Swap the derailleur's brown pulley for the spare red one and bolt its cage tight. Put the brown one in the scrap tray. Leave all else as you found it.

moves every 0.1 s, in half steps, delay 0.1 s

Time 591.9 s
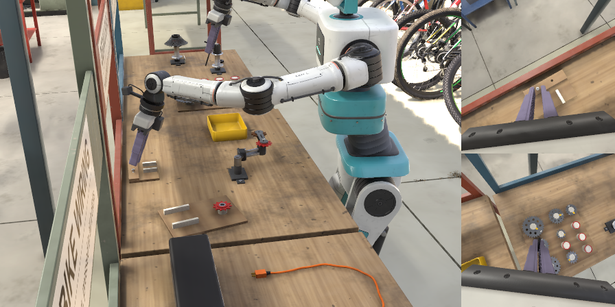C525 R474650808469594514538499592004e562609824 L423689644465594503524506597017e513627611

L569478511469590500500
L573486512467594502500
L573486512467594502500
L573484512467594502500
L573484512468594502500
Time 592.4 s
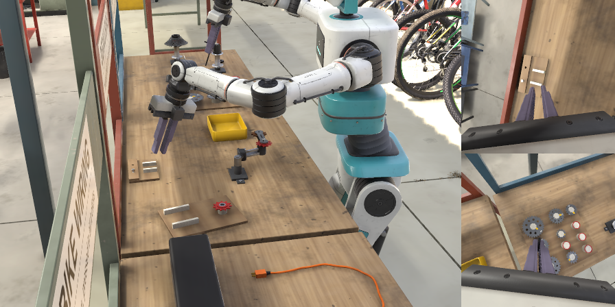C525 R474650808469594514538499592004e562609824 L442682647465594503586531541017e520624594

L575486513469594500500
L577484513467594500500
L577482513467594502500
L577480515468594502500
L579480514468594502500
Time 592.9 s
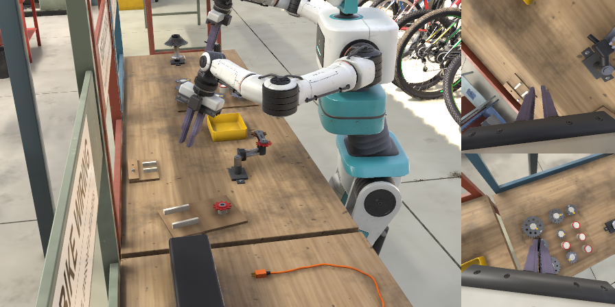C525 R474650808469594514538498592004e562609824 L463677650465594505581533451017e526619584

L581482514468594502500
L581482514471594501500
L581482514472594497500e514478487
L583484515471592493500e505472495
L585486513471592491500
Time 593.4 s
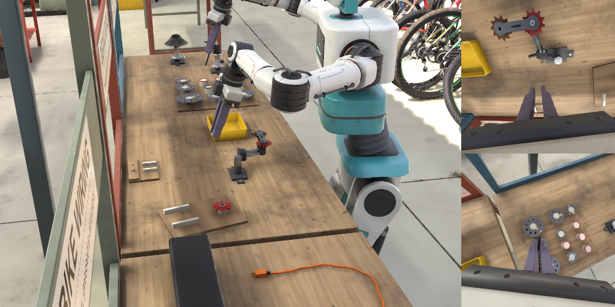C525 R474650808469594514538498592004e562609824 L485672654470595508509511401017e531614578

L586486511472594487500
L584488511473594483500
L586488511476594481500
L585492513481592479500
L578508511487586478500
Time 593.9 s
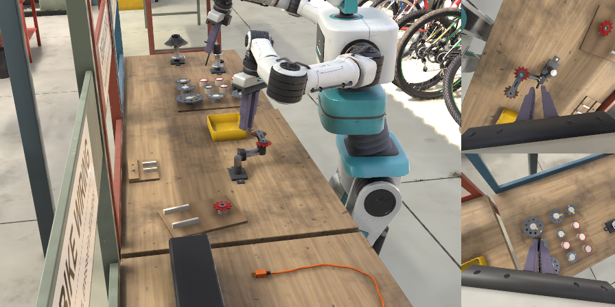C525 R474650808469594515538498592004e562609824 L509669657488599503428493431017e529609581

L568526509492574482500e489508512
L540534504497544489500
L516534502500516494500
L502522500500504498500
hold
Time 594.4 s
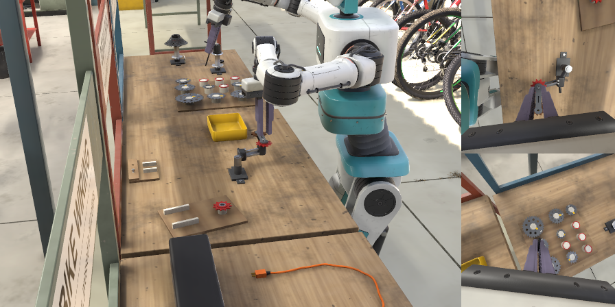C525 R474650808469594514538498592004e562609824 L521676658500600500405500469017e527612583

hold
hold
L500510502500502500500
L500520502500506500500
L500522500
L500516500
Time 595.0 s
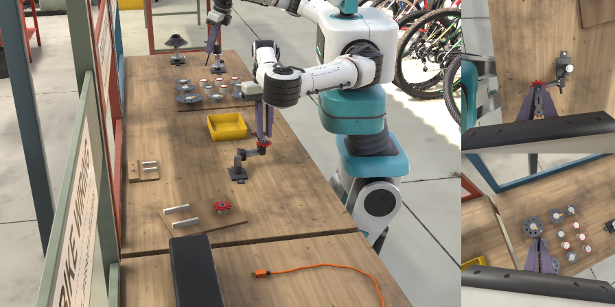C525 R474650808469594514538498592004e562609824 L520678658500600500404500471017e527614583

L500510500
hold
hold
L500500500500500500483
hold
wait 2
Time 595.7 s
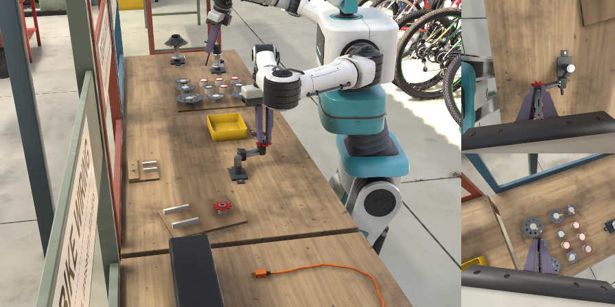C525 R474650808469594514538498592004e562609824 L520681658500600500404500472017e527615583

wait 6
L502498500
hold
hold
L502498500500452500500
L502498500500402500500
L502498500500384500500e500492500
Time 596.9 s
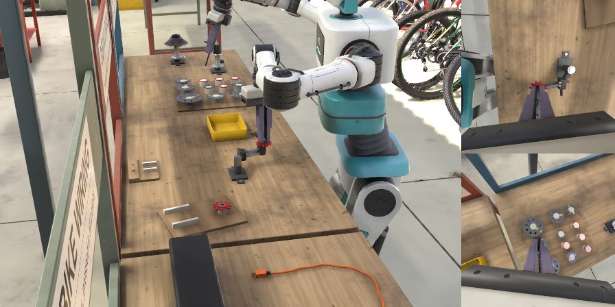C525 R474650808469594514538498592004e562609824 L520681658500600500409500459009e527615583

L502498500500382498500
L502498500500382498500
L502498500500384500500
L502498500500384500500
L502498500500382500500e500494500
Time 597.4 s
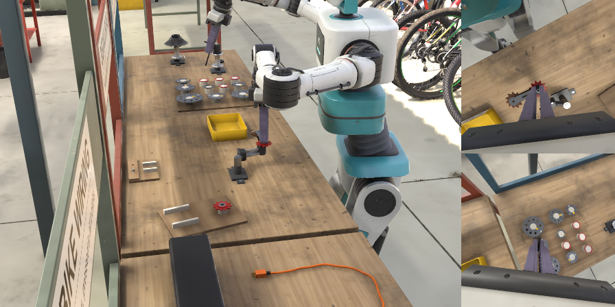C525 R474650808469594514538498592004e562609824 L520681658500600500496500400009e526614584

L502498500500382498500
L502498500502384499500
L502498500500384500500e501496496
L502498500500382500500
L502498500500382500500
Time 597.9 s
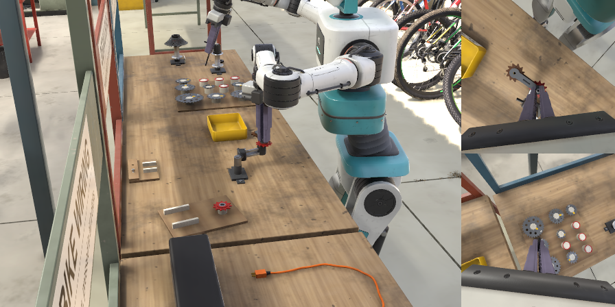C525 R474650808469594514538498592004e562609824 L520681658500600500587500451009e527613583

L502498500500382500500e502492499
Re498506500 L502498500500384500500
L502498500500384500500
L502498500500382500500
L502498500500382500500
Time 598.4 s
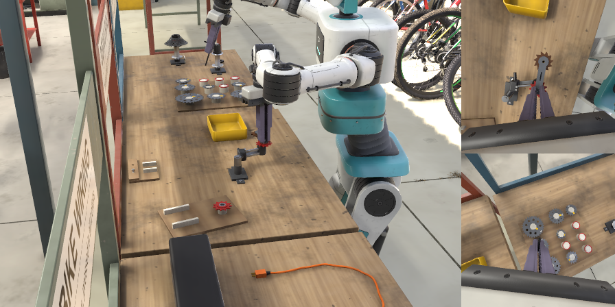C525 R474650808469594514538498592004e562609824 L520681658500600500583500556009e527611584

L502498500500384500500
L502498500500384500500
L502498500500382500500
L502498500500382500500
L502498500500384500500e500494498
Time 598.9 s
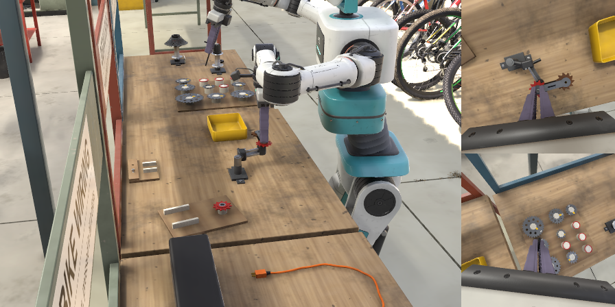C525 R474650808469594514538498592004e562609824 L520680658500600500486500599009e527611584

L502498500500384500500
L502498500500382500500
L502498500500390498510e503490497
L502498500500432498506
L502498500500476500500
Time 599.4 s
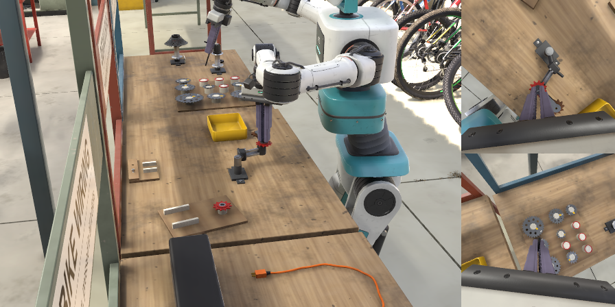C525 R474650808469594515538498592004e562610824 L520680658500600500406500534009e527610584

hold
hold
hold
L500500500500508500500
L500500500500546500500
